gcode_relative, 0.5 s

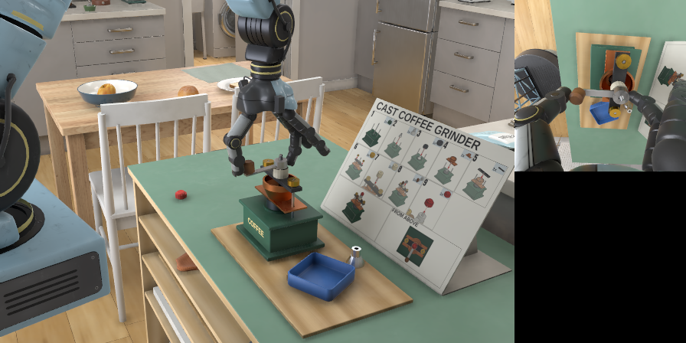R 653 163 988, 0 0 -100, 98 -21 0, 98, tips 0 -62 176, 30 121 160, 0 59 178, -30 124 157. Camera -69 -703 1445, 58 71 -39, 78 -63 0

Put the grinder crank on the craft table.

G91 G1 X0.3 Y-0.2 Z20.5 A0.0 B0.0 C0.0 S80.3
M100 (thumb) 0.0 9.8 0.2
M100 (index) 0.0 -12.4 10.0
M100 (middle) 0.0 -12.3 -1.5
M100 (ring) 0.0 -11.1 8.1
